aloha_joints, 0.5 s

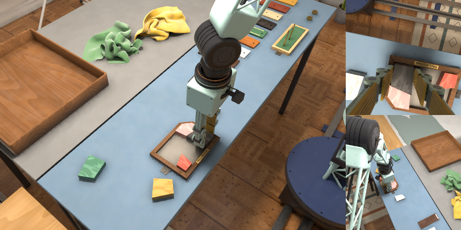R joints -52 46 111 0 23 49, 473 568 49, 0 0 -100, -5 100 0, 49. Torso joints 155. Camera 224 1064 799, 38 -51 -77, -80 -60 0
[-0.909, 0.801, 1.943, 0.000, 0.401, 0.859, 0.28, 0.155]

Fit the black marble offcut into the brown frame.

[-0.907, 0.804, 1.954, -0.005, 0.380, 0.868, 0.27, 0.155]
